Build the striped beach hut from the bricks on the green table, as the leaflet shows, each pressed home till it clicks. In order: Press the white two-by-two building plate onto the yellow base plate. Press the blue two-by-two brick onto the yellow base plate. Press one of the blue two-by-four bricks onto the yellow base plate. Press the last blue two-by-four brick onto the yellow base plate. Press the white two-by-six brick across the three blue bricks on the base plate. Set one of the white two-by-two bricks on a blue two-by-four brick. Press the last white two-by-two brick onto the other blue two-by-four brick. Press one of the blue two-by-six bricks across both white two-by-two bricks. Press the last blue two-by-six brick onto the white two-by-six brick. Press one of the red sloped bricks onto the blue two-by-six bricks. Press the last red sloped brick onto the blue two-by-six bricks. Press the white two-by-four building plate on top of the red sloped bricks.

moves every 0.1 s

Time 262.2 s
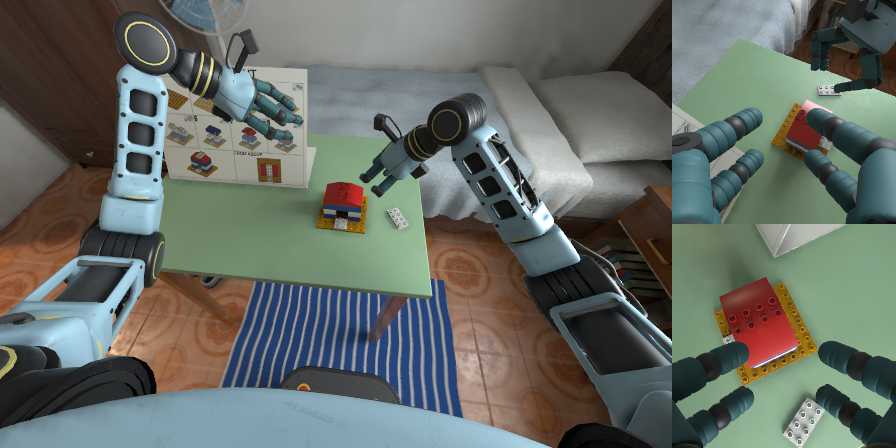C555 R521604352455584531556500583046t519469617i519531616m481532618r481469616e585590278 L476571357572564527535500406031t519524631i519477631m481476631r481524631e417590291

R522520497498522497500t500501499i500498499m500499499r500502499
R522522497498522497500t500508494i500489494m500490494r500511494
R522524497498522498500t500510494i500486492m500485492r500514492
R522527497497522498500t500499498i500502498m500501497r500498498
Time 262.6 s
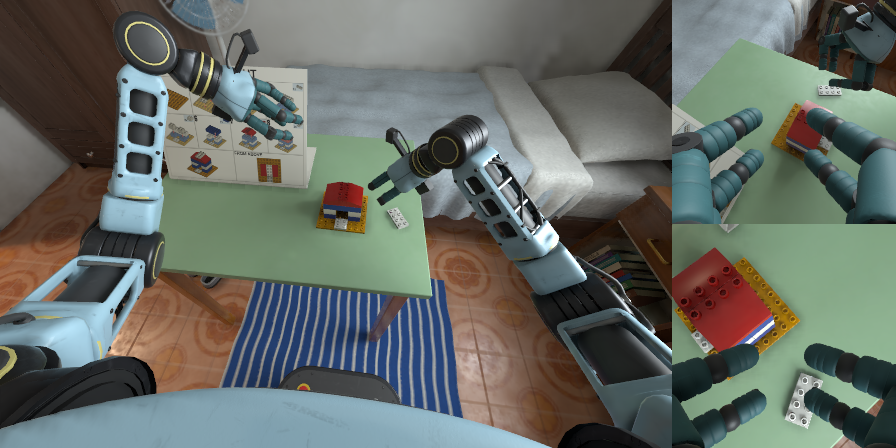C555 R529612351466586539576500565023t519479611i519518610m481519611r481482610e588594273 L476571357572564527535500407031t519524631i519477631m481476631r481524631e417590291

R522529497497522498500e507509487
R521529497497521498500t500494501r500490502
R519529498498519498500i500505501
R516524498498515498500
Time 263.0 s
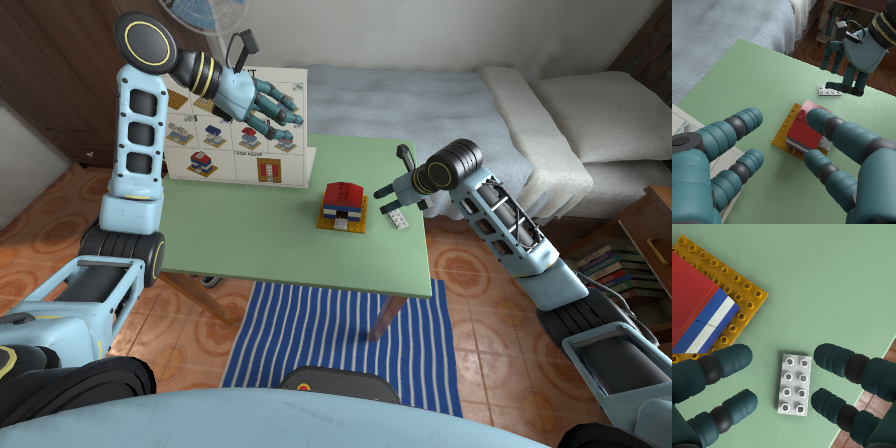C555 R536622351478588543589500545038t519473612i519527611m481527612r481473611e590598268 L476571357572564527535500407031t519524631i519477631m481476631r481524631e417590291

R512518498499511499500
R507510498499507499500
hold
R501501499
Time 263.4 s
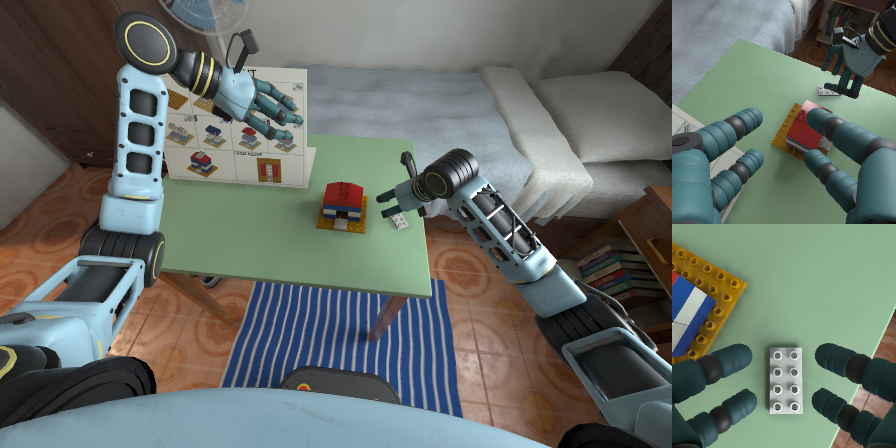C555 R539626351483588544593500537038t519473612i519527611m481527612r481473611e590599266 L476571357572564527535500407031t519524631i519477631m481476631r481524631e417590291

hold
hold
R500504500
R500509501
R500516502
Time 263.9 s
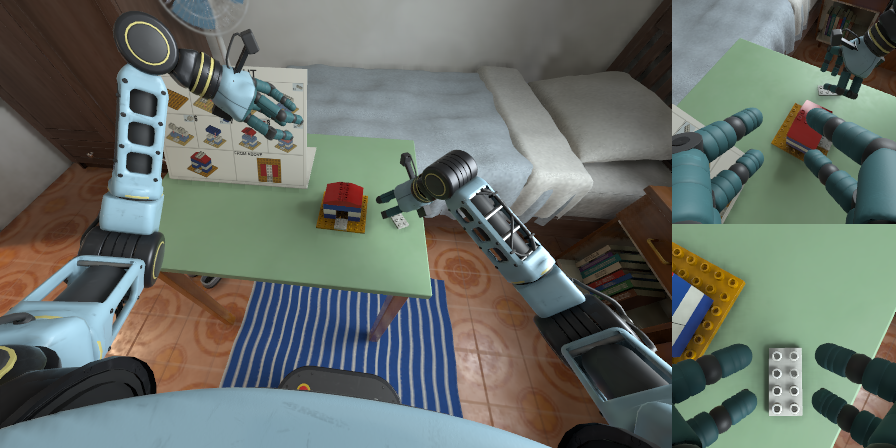C555 R539627351483588543593500537038t519473612i519527611m481527612r481473611e590600266 L476571357572564527536500407031t519524631i519477631m481476631r481524631e417590291

R500520503
R500520502
R500517502501499500500
R500512500
